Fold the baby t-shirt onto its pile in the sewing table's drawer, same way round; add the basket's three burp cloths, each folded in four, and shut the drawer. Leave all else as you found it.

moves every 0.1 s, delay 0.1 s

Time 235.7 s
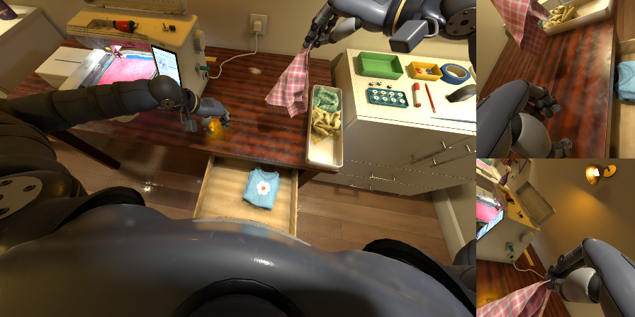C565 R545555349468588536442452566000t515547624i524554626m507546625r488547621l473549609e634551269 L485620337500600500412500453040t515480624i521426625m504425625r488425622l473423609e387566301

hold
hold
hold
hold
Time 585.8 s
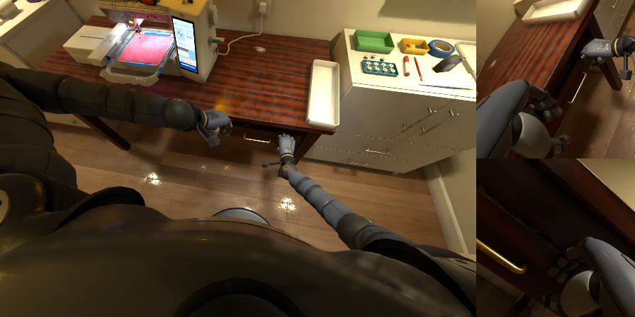C565 R558686363505579561506439579021t515528624i521566625m504564624r488566622l472568609e586622253 L489625331500600500430500428028t515475624i521432625m504432625r488431622l472430609e394553311

Rm500505502
R501501501t500495500i500504500m500511502r500505500l500505500 Lt500505500i500495500m500495500r500495500l500494500
R500501498t500487500i500513500m500520501r500511500l501511500 Lt500513500i500486500m500486500r500488500l500486500
R499499494t500479500i500521500m500530499r500518500l499520500 L499500500t500520500i500480500m500483500r500480500l500480499
R499497490t500481500i500519500m500529499l500518499 L498500499m500485500r500486500
R499495486m500529498r500513500l500511499e509500488 Lr500491500
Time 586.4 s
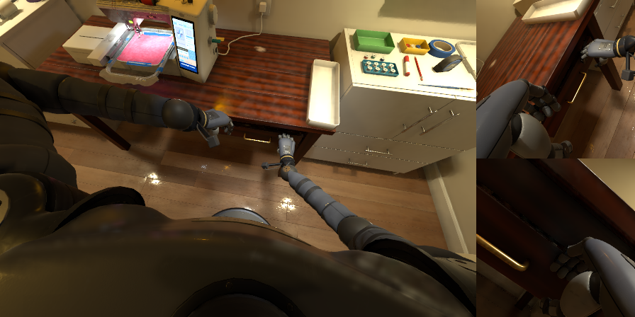C565 R558687360504580560506440580046t515516624i521578625m504576625r488577622l472581610e586622251 L489625331500600500430500428053t515487624i521418625m504419625r488419622l472415610e393553311

R498494480i500504500m500522498 L498500499
R498495475m500502500 L497500499
R498493473m500489502 L497499498
R498491474499500500500m500486502 L497499498
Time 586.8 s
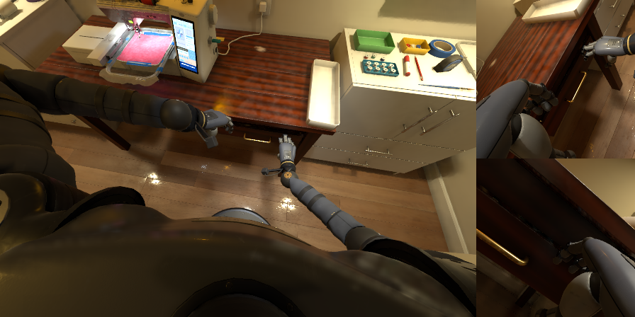C565 R557684352505580560506440580078t515504624i521589625m504604623r488590622l472592608e591622243 L488625331500600500430500428070t515496624i521411625m504411625r488410622l472408608e393553310

R499490475498499500500 L497500498
R500489475497499500500 L497500499
R500488476497499500500 L498500499
R500487477497499500500m500499500e517491484 L498500499
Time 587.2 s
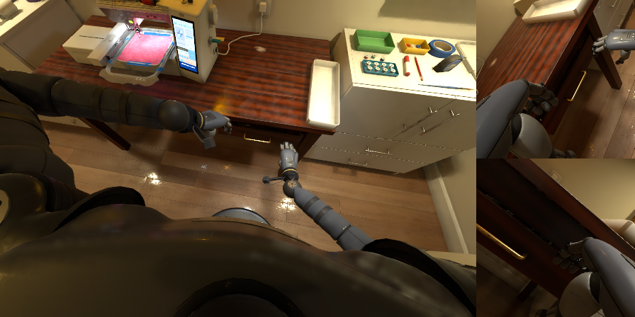C565 R557680340504582558505442581071t515504624i521590625m504590625r488590622l472592608e596621233 L486625330500600500430500429070t515496624i521411625m504411625r488410622l472408608e391553309

R502486477497499500500 L497500499
R502485477497499501500 L497500499
R502483479497499501500 L497499499
R503482480497499500500 L498499499
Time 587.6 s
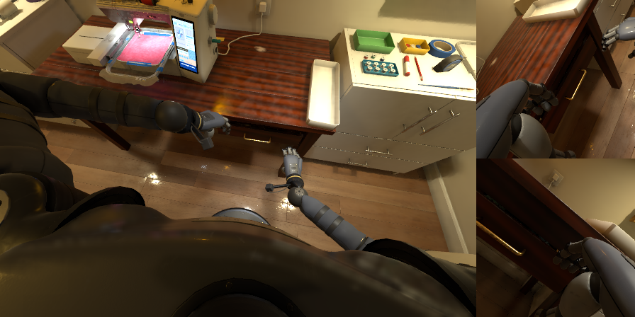C565 R557674330503584554504446584071t515504624i521589625m504589625r488590622l472592608e603617226 L485625330500600500430500428070t515496624i521411625m504411625r488410622l472408608e390553308

R504482481497499500500 L498500499
R504482482497499500500 L498500500
R504484484497499500500 L498500500
R504486487
